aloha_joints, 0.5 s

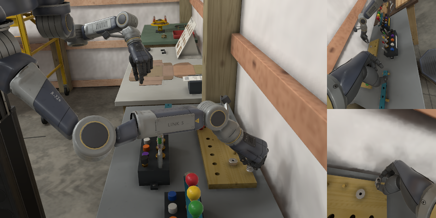R joints 15 55 -54 45 32 -45 45, 718 -121 66, 9 33 -94, 97 -25 0, 6, tips 15 31 124, 16 61 125, 7 44 67, -10 40 60, -21 40 54. L joints 89 71 -84 117 97 -74 -37, 362 246 213, 0 0 -100, -48 88 0, 15, tips 15 -25 124, 16 -68 125, 6 -43 74, -10 -40 66, -21 -39 59. Torso joints 676. Base. Camera 482 -848 598, -2 90 -43, 100 1 -4
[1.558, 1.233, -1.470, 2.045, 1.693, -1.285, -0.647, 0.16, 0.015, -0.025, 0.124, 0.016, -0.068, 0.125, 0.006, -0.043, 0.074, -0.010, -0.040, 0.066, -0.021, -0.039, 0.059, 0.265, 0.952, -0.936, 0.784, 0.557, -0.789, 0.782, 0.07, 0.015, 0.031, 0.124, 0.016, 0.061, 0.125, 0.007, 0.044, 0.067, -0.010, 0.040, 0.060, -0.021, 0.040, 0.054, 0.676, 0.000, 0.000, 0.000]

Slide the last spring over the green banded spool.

[1.558, 1.232, -1.471, 2.044, 1.692, -1.284, -0.648, 0.16, 0.015, -0.025, 0.124, 0.015, -0.068, 0.125, 0.006, -0.043, 0.074, -0.010, -0.040, 0.066, -0.021, -0.039, 0.060, 0.486, 0.859, -0.988, 1.261, 0.635, -1.051, 0.649, 0.00, 0.016, 0.043, 0.121, 0.017, 0.049, 0.121, 0.007, 0.045, 0.063, -0.010, 0.042, 0.056, -0.021, 0.041, 0.051, 0.677, 0.000, 0.000, 0.000]
